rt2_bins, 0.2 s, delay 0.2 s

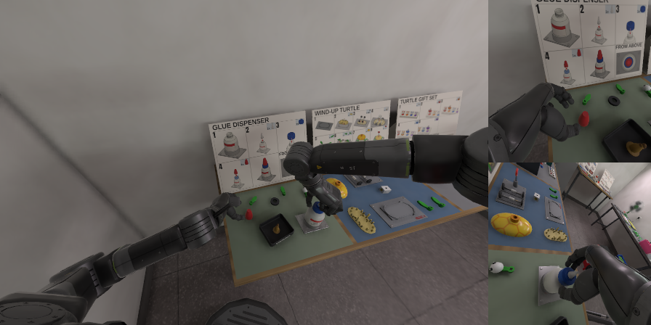R 455 -153 102, 0 0 -100, -11 -99 0, 43, tips 15 18 124, 24 75 125, 6 76 125, -10 41 66, -21 39 59. L 410 113 62, 30 -51 -81, -86 -51 0, 42, tips 15 -19 125, 24 -76 125, 6 -75 126, -10 -40 66, -21 -39 60. Base. Camera 108 20 581, 72 17 -68, 22 -98 -1

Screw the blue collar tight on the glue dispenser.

0 128 129 128 128 127 213 144 128 130 128 128 127 128 128 127 128 128 128 128 128 128 128 128 128 128 128 128 128 145 128 128 128 128 128 128 128 128 128 128 128 128 128 128 128 128 128 128
